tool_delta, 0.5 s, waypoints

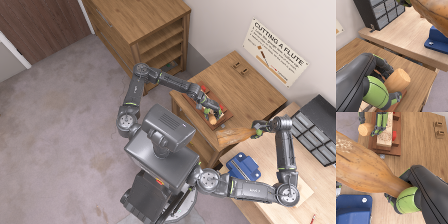R 418 1214 410, -12 91 -41, -19 38 90, 0, tips 15 47 121, 21 49 125, 5 45 123, -12 47 122, -28 49 109. L 225 1296 552, 6 91 -40, -100 4 -4, 32, tips 15 -24 124, 21 -72 125, 4 -70 125, -13 -66 122, -27 -67 109. Base. Camera 2278, -2 91 42, 100 2 0

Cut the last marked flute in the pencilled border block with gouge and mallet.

R500512497500501502500t508538472i496472484m501491494r499501500l501499500 L494502499500500500486t503463486i499522494m500511497r500506498l500499500 B500500500
